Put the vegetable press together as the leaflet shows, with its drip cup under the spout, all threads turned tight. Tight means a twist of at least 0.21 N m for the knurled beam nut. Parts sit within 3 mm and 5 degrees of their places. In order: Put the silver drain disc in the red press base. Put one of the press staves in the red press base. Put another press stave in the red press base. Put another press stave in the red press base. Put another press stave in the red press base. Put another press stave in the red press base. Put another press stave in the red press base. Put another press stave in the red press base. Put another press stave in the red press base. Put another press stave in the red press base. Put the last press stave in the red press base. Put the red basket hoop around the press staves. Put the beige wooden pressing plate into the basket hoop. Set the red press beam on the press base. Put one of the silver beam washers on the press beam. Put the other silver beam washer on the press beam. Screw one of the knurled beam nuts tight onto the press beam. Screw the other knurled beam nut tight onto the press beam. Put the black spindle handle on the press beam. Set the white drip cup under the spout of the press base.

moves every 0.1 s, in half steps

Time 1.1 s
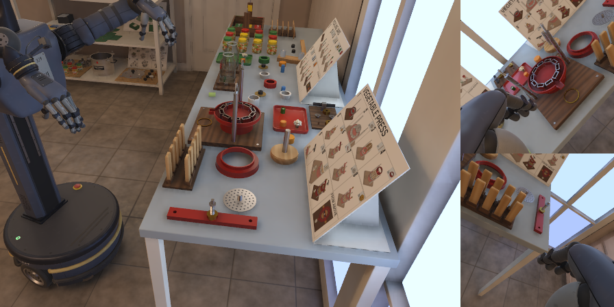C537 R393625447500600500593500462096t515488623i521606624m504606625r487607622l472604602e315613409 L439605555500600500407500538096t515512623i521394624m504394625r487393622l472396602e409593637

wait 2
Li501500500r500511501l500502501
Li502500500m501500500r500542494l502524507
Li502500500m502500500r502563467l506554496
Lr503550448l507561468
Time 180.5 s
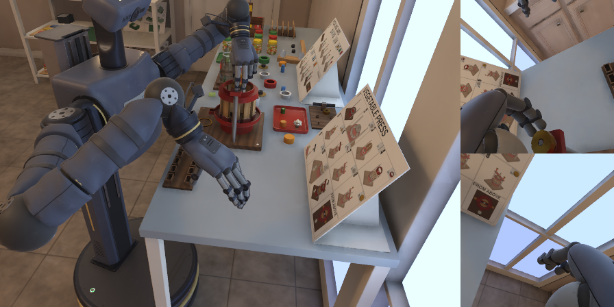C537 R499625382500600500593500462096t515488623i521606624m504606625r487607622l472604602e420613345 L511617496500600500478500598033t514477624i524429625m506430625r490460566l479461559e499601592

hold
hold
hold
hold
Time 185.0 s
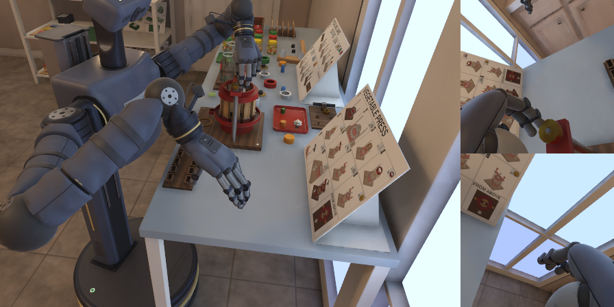C537 R499626382500600500593500462096t515488623i521606624m504606625r487607622l472604602e420613345 L513617499500600500478500598034t515477624i523425626m506430625r490460566l479461559e498603594

L444500471t500501500
L487500465m501504499e514472479
L542500485
L572500509
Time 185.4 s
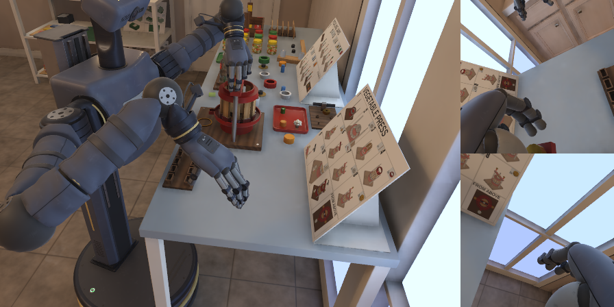C537 R498625382500600500593500462096t515488623i521606624m504606625r487607622l472604602e420613345 L509617494500600501478499598034t517479624i524429625m506429625r490460566l479461559e500599591

L535502516
L484500512t497495500
L471498506t500498500
hold
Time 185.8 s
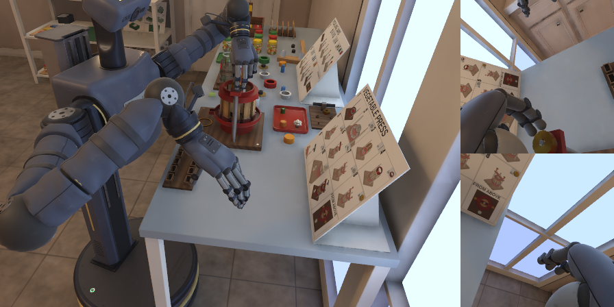C537 R499625382500600500593500462096t515488623i521606624m504606625r487607622l472604602e420613345 L511617496500600500478500598033t515477624i524429625m506429625r490460566l479461559e499601592

hold
L502502501
Lt500496500i500504500m500504500
L498504499t500495500
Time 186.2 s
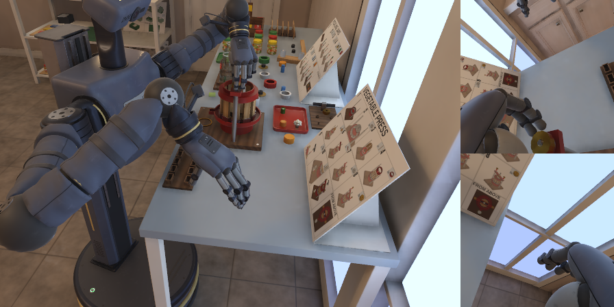C537 R499625382500600500593500462096t515488623i521606624m504606625r487607622l472604602e420613345 L511617496500600500478500598031t515476624i524430625m506430625r490460566l479461559e499601592

L501508498i500505500m500505500
Lt500496500i500505500m500505500
L502502501500502500500t500501500i500505500m500505500
L500500500500510500500t500495499i500502500m500502500
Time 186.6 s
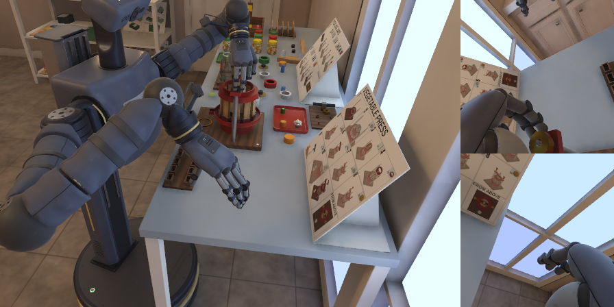C537 R499625382500600500593500462096t515488623i521606624m504606625r487607622l472604602e420613345 L511618496500600500479500598024t515474625i524435626m507435626r490460566l479461559e499601592

L500500500500518500500t501484496i499506498m499506497r500500498l500500498
L501502502498522499500t502474491i498510496m499510495r500500497
L500500500498522501500t502472490i498512496m499511495l501500497
L501500498500522500500t500472490i498513496m500513495r500500497
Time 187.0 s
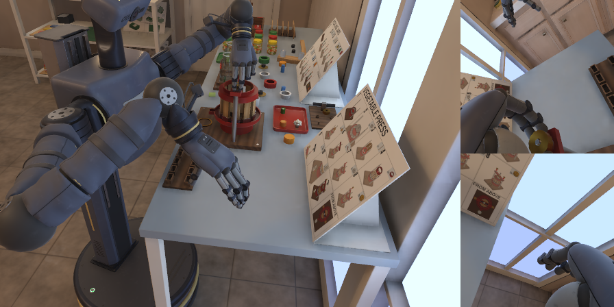C537 R499625382500600500593500462096t515488623i521606624m504606625r487607622l472604602e420613345 L511618496500600500494500600020t517471624i523436625m506436625r491460563l479461557e500602592

L501500498500526500500t500473490i498514496r500500497l501499497
L501500498500544500500t499473490
L500500500500558500500r500500497l500500498e519490478
L500500500500548500500l500500498
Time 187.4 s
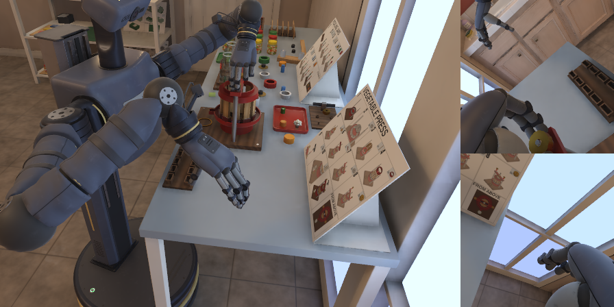C537 R499625382500600500593500462096t515488623i521606624m504606625r487607622l472604602e420613345 L511618496500600500525500597020t517471624i523436625m506436625r491460560l479460554e503602589

L500500500500532500500r499499497l500500498
L500500500500524500500
L500500500500522500500
L500500500500524500500t497473490r500499499l500499499
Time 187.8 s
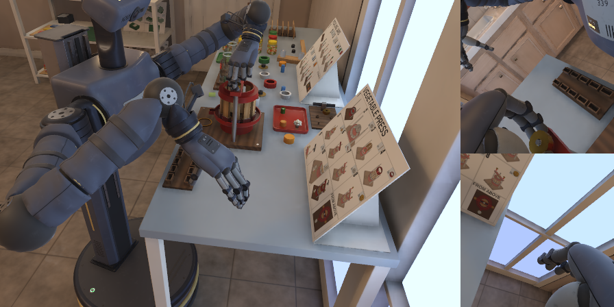C537 R499625382500600500593500462096t515488623i521606624m504606625r487607622l472604602e420613345 L511618496500600499544500590020t518471624i523436626m506436625r490459557l479460552e506601586

L500500500502528501500
L500500500502542501500
L500500500500560500500m500512495r500499499l500499499
L500500500500568500500e534494454
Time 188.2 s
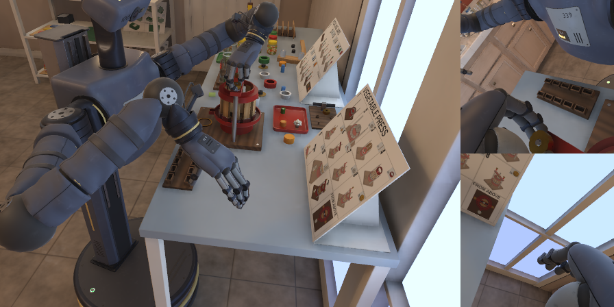C537 R499625382500600500593500462096t515488623i521606624m504606625r487607622l472604602e420613345 L511618496500600500570500571020t518471624i523436626m506436625r490458557l478459551e511601580

L500500500500570500500
L500500500500570500500t493474490r499499499
L499500502500564500500e527492450
L499500502500540500500t489474490i499515495m500510496
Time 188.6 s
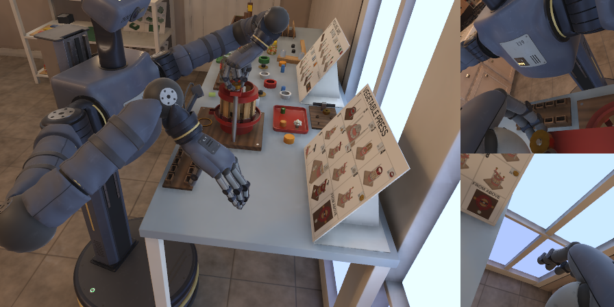C537 R499626382500600500593500462096t515488623i521606624m504606625r487607622l472604602e420613345 L511618496500600500596501529020t522471624i523435626m506437625r490457556l478458551e518600569

L499500504500516500500
hold
L498500506
Lt497481493i499512496m500507497
L499500504t499493498i500504499m500502499
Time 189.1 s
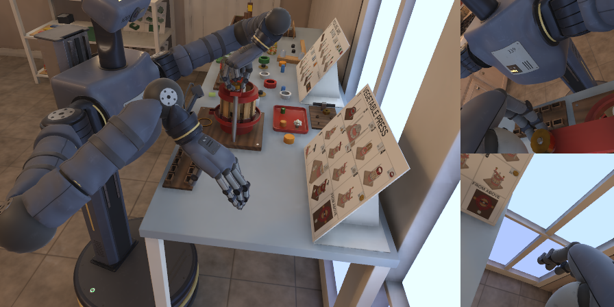C537 R499626382500600500593500462096t515488623i521606624m504606625r487607622l472604602e420613345 L511618495499600499598501522019t514471624i524434626m506438625r489457556l478458551e519599567

L500500500500500500500t500501500i500499500m500499500
Lt500502500i500498500m500498500
L499500502500492500500t500503500i500497500m500497500
L499500504501454498500t500504500i500496500m500496500
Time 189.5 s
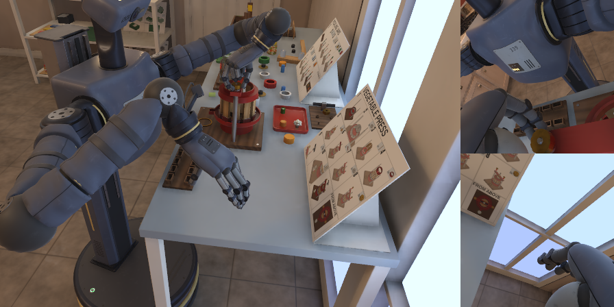C537 R499626382500600500593500462096t515488623i521606624m504606625r487607622l472604602e420613345 L511618495499600500596501529026t515474624i524431626m506435625r489457556l478458551e519599568

L496500505502420499500t500506500i500495500m500491500r500502504l500502504e461506568
L496500507500438500500m500493500r500501503l500501503
Li500499499r500502507l501502506
L501500496r500501504
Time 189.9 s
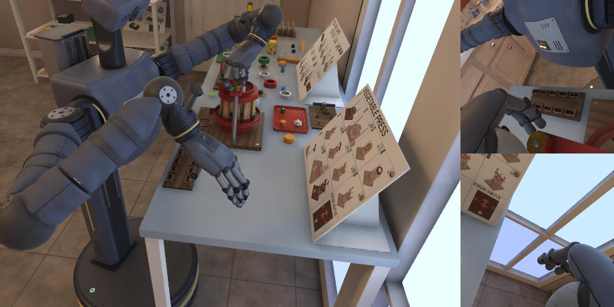C537 R499625383500600500593500462096t515488623i521606624m504606625r487607622l472604602e420613345 L511618497500600500580500560036t514479624i524427625m506428625r490459561l478461556e513600577

Ll500500503
Lr500500502l500500502
hold
L499500504r500500502
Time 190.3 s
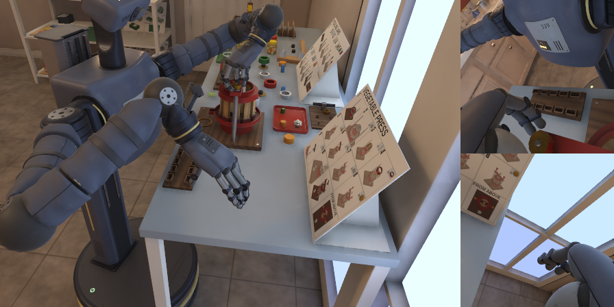C537 R499625382500600500593500462096t515488623i521606624m504606625r487607622l472604602e420613345 L511618496500600500580500560037t514479624i524427625m506428625r490460564l478461558e513600577

L501500502r500500502l501500501
hold
hold
L499500502
hold
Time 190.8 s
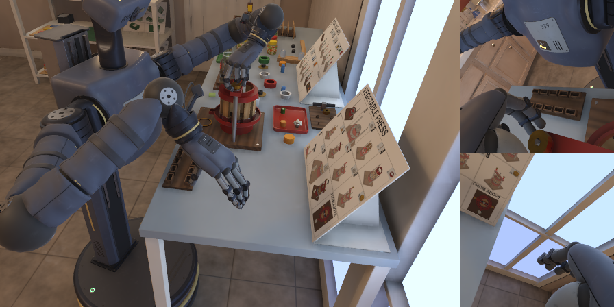C537 R499625382500600500593500462096t515488623i521606624m504606625r487607622l472604602e420613345 L511618496500600500580500560037t514479624i524427625m506428625r490460565l479461559e513601577

Lt501495500i500504500m500504500
hold
Li500504500m500504500
Lt500496500i500504500m500504500
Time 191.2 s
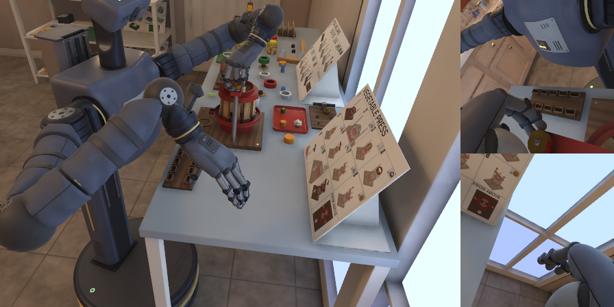C537 R499625382500600500593500462096t515488623i521606624m504606625r487607622l472604602e420613345 L511618497500600500580500560028t515475624i524431625m506431625r490460566l479461559e513601577

Li500504500m500504500
Lt500497500i500504500m500504500
Lt500501500i500504500m500499500
Lt500495499i499502500m500502499
Lt501484495i499506498m500507497r500500498l500500498
Lt502480494i498508497m500510496r500500497l501500497
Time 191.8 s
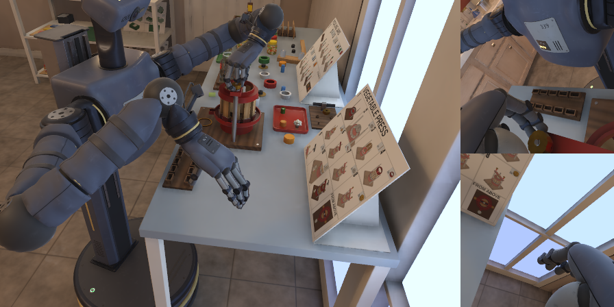C537 R499625382500600500593500462096t515488623i521606624m504606625r487607622l472604602e420613345 L511618497500600500580500560022t515472624i524435625m506434625r490460565l479461559e513601577

Lm500509497
Lt501483495i499509498m500510497r500500497l501499497
L500498500500512500500r500500497
L500498500500536500500l500500498
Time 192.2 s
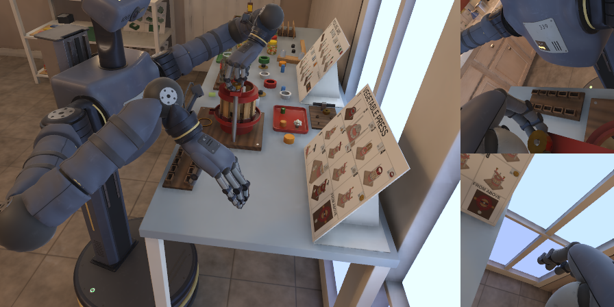C537 R499625382500600500593500462096t515488623i521606624m504606625r487607622l472604602e420613345 L511618497500600500582500557021t516471624i524435625m506434625r490460561l479460555e514601576

L500500500500552500500t501481494i498509497r500499497l500500498e522490461
L500500500500558500500t499478493i498511496m500511496l500500498
L499500502500546500500t496476491i498513495r500499497l500499498
L499500504502522501500t494475490i499515495m500510495r500499498l500499498
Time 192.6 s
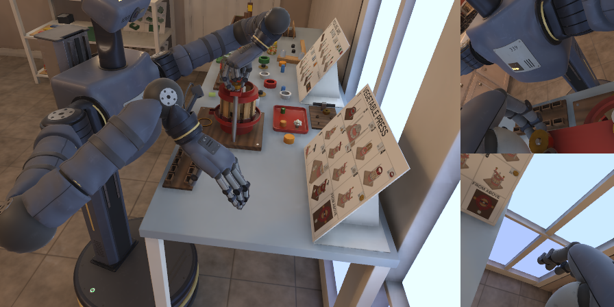C537 R499626382500600500593500462096t515488623i521606624m504606625r487607622l472604602e420613345 L511618496500600499597501523020t523470624i523434625m506437625r490459558l478460553e518599568

L499500502500498500500t492475491
Lt491475491m500509496r500499499l500499499
hold
Lt490475490r500499499
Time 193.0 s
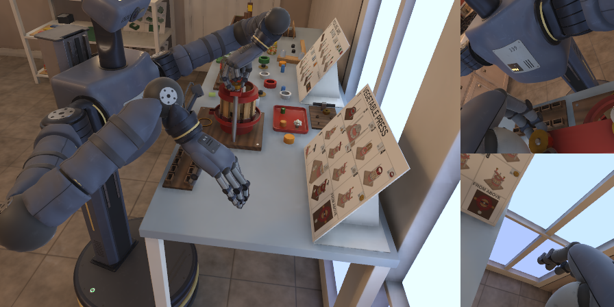C537 R499625382500600500593500462096t515488623i521606624m504606625r487607622l472604602e420613345 L511618496500600499597501524020t522470624i524434625m505437624r490458556l478458551e518600568

L499500502
L499500502500504500500t489475490
L499500502500526500500
L499500502500556500500
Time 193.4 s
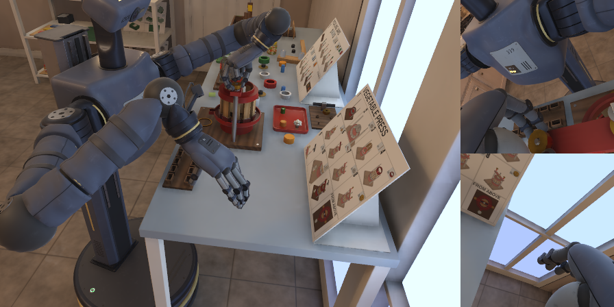C537 R499625382500600500593500462096t515488623i521606624m504606625r487607622l472604602e421613345 L512618496500600499599500517019t520470624i525435625m504435625r490457556l478458551e519600567

L498500499500552500500t490476490i498513496m501511495
Le505492483
L498500506500506500500
hold
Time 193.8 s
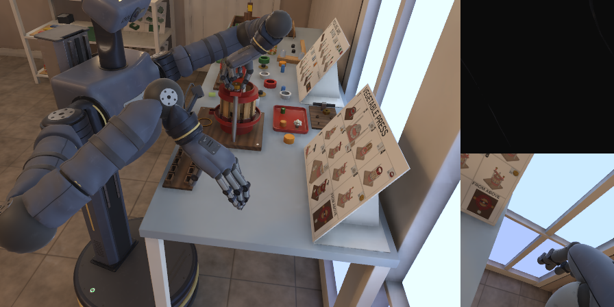C537 R499626382500600500593500462096t515488623i521606624m504606625r487607622l472604602e420613345 L512618496499600499600500495019t516470624i525434625m504437624r490457556l478458551e521599562

hold
L499500504500520500500e498484491
L497500503500544500500t493477491i497515495m502509497e484438483
L497500503501556498500e464398479
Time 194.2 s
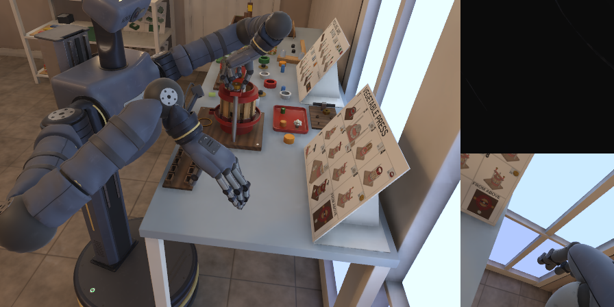C537 R499626382500600500593500462096t515488623i521606624m504606625r487607622l472604602e420613345 L512618496499600499598501480019t517469624i525434625m504437624r490457556l478458551e520593560

L498498506501558498500e451386475
L500498508500542500500e460418480
L501500511500520500500t489475490m502506497e482466491
Lt493475490i496518494m501507497e494492498
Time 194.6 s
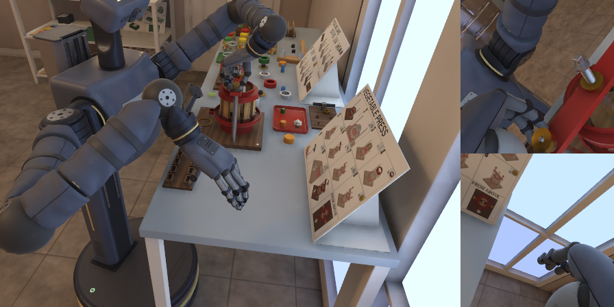C537 R498626381500600500593500462096t515488623i521606624m504606625r487607622l472604602e420613345 L511618495499600499589500454015t509468623i525434625m505441624r490457556l478458551e513577556

Lt502477492i496519494
Lt513481493i497516495m500508496
L508500507500502500500t513488497i498512497m500504498r500500501l500500501
L506500502498502501500t512502502i498502499m501495500r500501502l501501504
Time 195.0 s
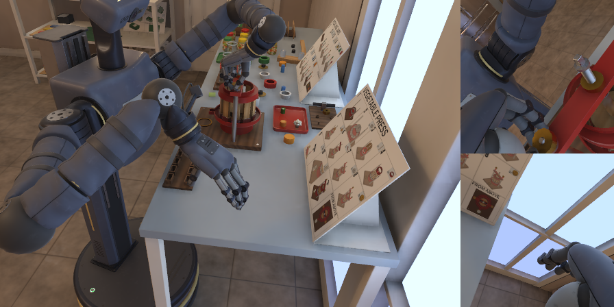C537 R498625382500600500593500462096t515488623i521606624m504606625r487607622l472604602e420613345 L510618495499600499588501453005t504459620i525435625m505443623r490457556l478458551e513576555

L504502501t510515504i499495500m501487502r500502505l501502507
L503502503500498500500t510519504i499493500m501485502r500502508l500501504
L507502506502466499500t509518503i499494500m500488502
L505500510502420499500t507511501i500496500m500495501r500500504l500500502e478502554
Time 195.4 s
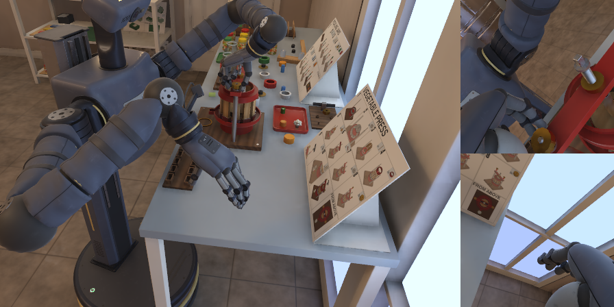C537 R499626382500600500593500463096t515488623i521606624m504606625r487607622l472604602e421613345 L511619495499600499592501461034t514477624i524428625m506428625r490460564l478460557e513577557

L503498511501396498500t502503500i500499500m500499500r500500502e465504575
R498498501 L500498506500390500500t500499500m500501500e473530584
L500498500500390500500t499497500i500501500e479552588
L501500498500392500500t499498500l501501501e473558586
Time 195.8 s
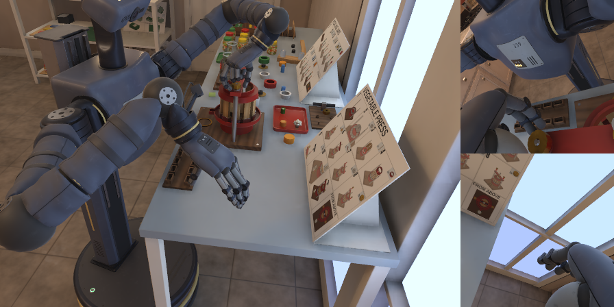C537 R499625382500600500593500462096t515488623i521606624m504606625r487607622l472604602e420613345 L511618496500600500592500540037t516480624i524427625m506428625r490460566l478460559e507582574

R502500501 L500498500499422502500
L499498502498466501500
hold
hold
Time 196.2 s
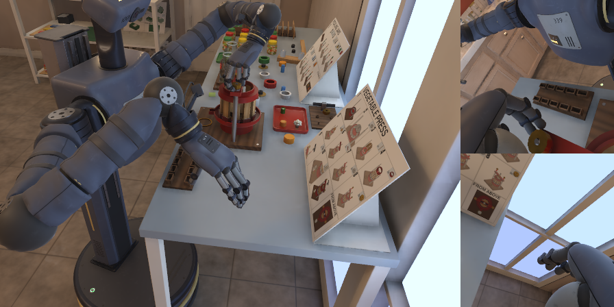C537 R499625382500600500593500462096t515488623i521606624m504606625r487607622l472604602e421613345 L511618497499600499572501569036t515479624i524428625m506428625r490460566l479461560e503588582

hold
hold
Lt500495500i500505500m500505500
hold
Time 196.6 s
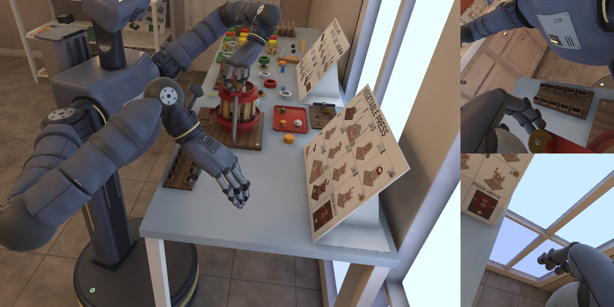C537 R499625382500600500593500462096t515488623i521606624m504606625r487607622l472604602e421613345 L511618496499600499572501569034t515478624i524429625m506429626r490460566l479461560e503588582

Lt500495500i500505500m500505500
Lt500496500i500505500m500506500
Lt500496500i500501500m500503500
Lt500496500m500500499
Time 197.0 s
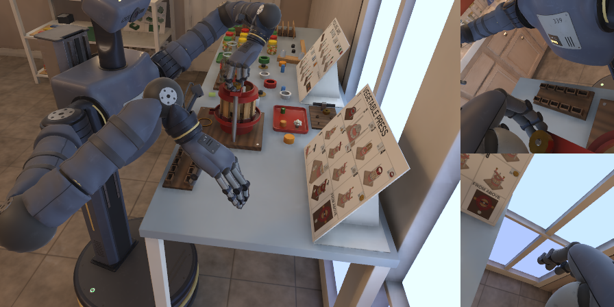C537 R499625382500600500593500462096t515488623i521606624m504606625r487607622l472604602e421613345 L511618496499600499572501569025t515472625i524432626m506433626r490460566l479461560e503588582

Lt500493498i499505499m500505498
Lt501483495i499511497m499510496r500500497l500500498
Lt502475491i498516495m499515494
Lt503475490m499515494r500500497l501500497
Lt503474490i497515495r500500497
Lt502479493i498512497m500512496r500500497l501499497
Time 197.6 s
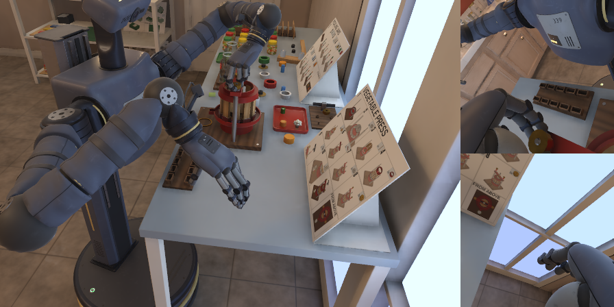C537 R499625382500600500593500462096t515488623i521606624m504606625r487607622l472604602e421613345 L511619496499600499572501569020t515470624i524435625m505435625r490460562l479461557e503588582

L500498500500508500500t502482494m501510496r500500497
L500498500500528500500t502481494m501511496r500500497l500500498
L500500500501548498500t501482494i498511496m500510496r500500497l500500498
L499500502501558498500t500480493i498512496m500511496l500500498
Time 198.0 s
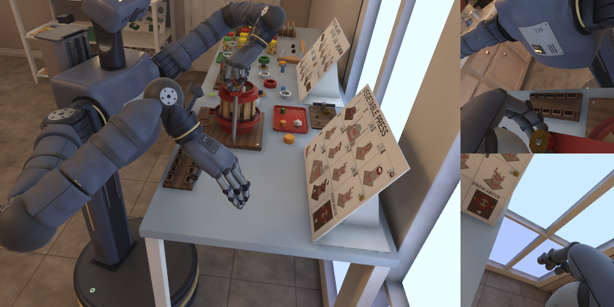C537 R499625382500600500593500462096t515488623i521606624m504606625r487607622l472604602e421613345 L511618496500600499587500549020t519471624i524435625m506436625r491460558l479460553e507587578

L499500502500552500500t498477492i498514496m500512495r499499498l500499498e522486461
R499500502 L499500502500528500500t497475491i498514496m500513495
Lt495475490l500499499
R499498502 L499500502500500500500t493475490r500498499l500499499
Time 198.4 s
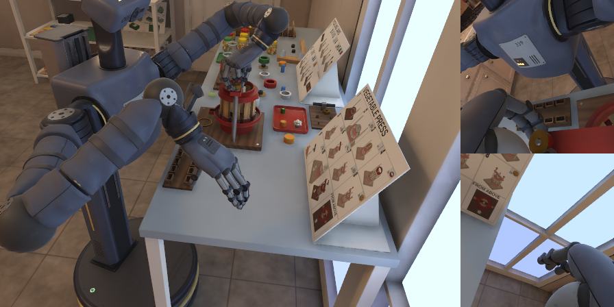C537 R499626382500600500593500462096t515488623i521606624m504606625r487607622l472604602e420613345 L511618496500600499594501533019t521470624i524436625m505437625r490459557l479459552e509585573

Li498514495
hold
L500500500500500500500
Lt492475490r500499499
L499500502500506500500
L499500502500534500500t491475490
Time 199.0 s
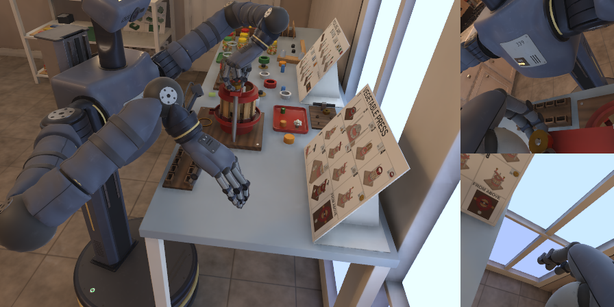C537 R499625382500600500593500462096t515488623i521606624m504606625r487607622l472604602e421613345 L511618496500600499595501532019t520470624i524436625m505436625r490457556l478459551e509585573

L500500500500558500500e524490455
L501500498500544500500t490475490
L500500500501518498500
Lt486476490
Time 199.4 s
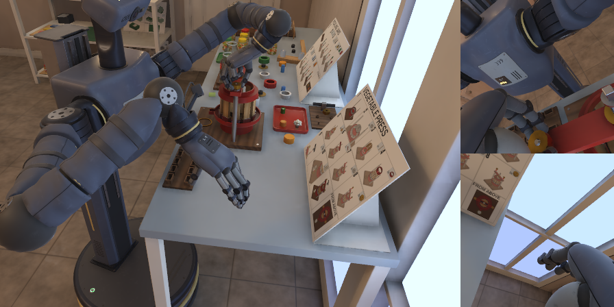C537 R499625382500600500593500462096t515488623i521606624m504606625r487607622l472604602e421613345 L511618496500600499600501505018t523469624i525436625m505437625r490457556l478459551e513584567

L501500498500502500500
Lt493482494i498509497m501509496
L502500499t496494498i499503499m501503499
L502502501498500499500t500501500i500499500m500499500
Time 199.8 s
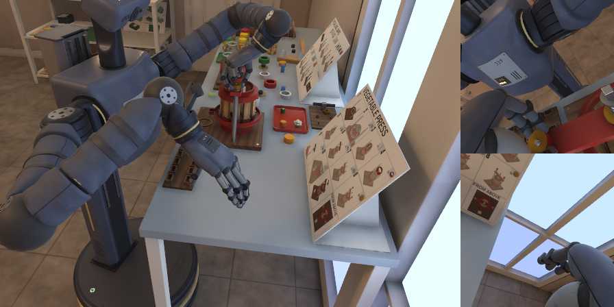C537 R499625382500600500593500462096t515488623i521606624m504606625r487607622l472604602e421613345 L511618496499600499600501505018t523469624i525436625m505436625r490457556l478459551e513584567

Lt499502500i500498500m500498500
Lt499504500i500498500m500497500
Lt499504500i500497500m500496500
L500496500t495510501i499491500m501491500r500502504l500500503
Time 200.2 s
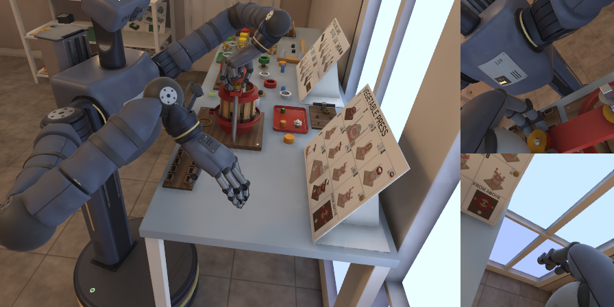C537 R499625382500600500593500462096t515488623i521606624m504606625r487607622l472604602e420613345 L512619496500600498600500505026t523473624i525432625m504432625r490457556l478459551e513585567

R500500500 L500476500t494508501m501491500r500501503l500501503
L505456504500496500500t494504501i499497500m501496500r500502507l501502506
L525452516499478502500t496501500i499500500m501500500r500501504l500501504
L549460531500460500500l500500503e481498528
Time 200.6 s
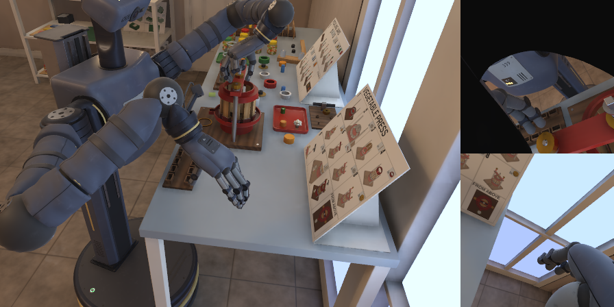C537 R499625382500600500593500462096t515488623i521606624m504606625r487607622l472604602e420613345 L514611498499600498599501512039t517480625i524426625m506425626r490459562l479460556e512583567

L567482542500446500500r500500502l500500502e478508539
L574500545500438500500e481518542
L576508545500438500500t499501500r500500502e484522541
L575508543500438500500r500500502l500500501e483520537
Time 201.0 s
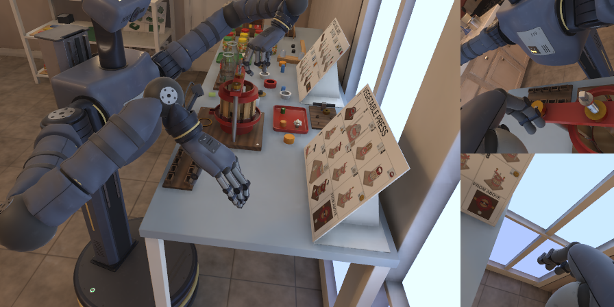C537 R499625382500600500593500462096t515488623i521606624m504606625r487607622l472604602e421613345 L530610507500600497585502553039t516480624i523426625m506426625r490459564l478460558e507586576

L573510544502436501500e484518533
L574510545502438501500e483514528
L574510545500438500500l501501501
L574510545500438500500
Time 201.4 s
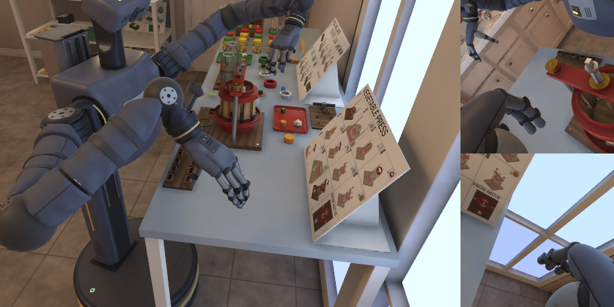C537 R499625382500600500593500462096t515488623i521606624m504606625r487607622l472604602e421613345 L546612517499600498550502587039t515480624i523426625m506426625r490460565l478461559e504590582

L575512543502438499500
L575518543502438499500
L573522542500436500500
L573528544500436500500
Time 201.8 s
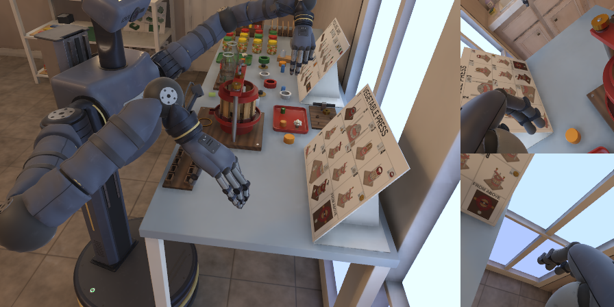C537 R499625382500600500593500462096t515488623i521606624m504606625r487607622l472604602e421613345 L563615527499600498504502600039t515480624i523426625m506426625r490460566l479461560e502594586

L574534545501438498500
L575542543501438498500
L576550541500438500500
L574560540502438501500
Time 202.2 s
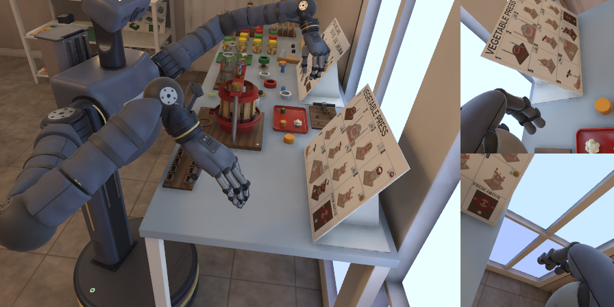C537 R499625382500600500593500462096t515488623i521606624m504606625r487607622l472604602e421613345 L579624537499600498457501590039t515480624i523426625m506426625r490460566l479461560e502598589

L572574540502440501500
L570586539501442498500
L566598538501444498500e512540503
L561604534501448498500e518536497
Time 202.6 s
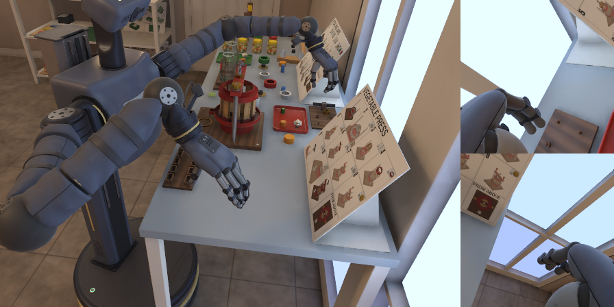C537 R499625382500600500593500462096t515488623i521606624m504606625r487607622l472604602e421613345 L594643546499600498422500563039t515480624i523426625m506426625r490460566l479461560e503604589

L558604531501452498500e520526489
L553594526501456498500e523526484
L541574518502466501500
L526552512500478500500
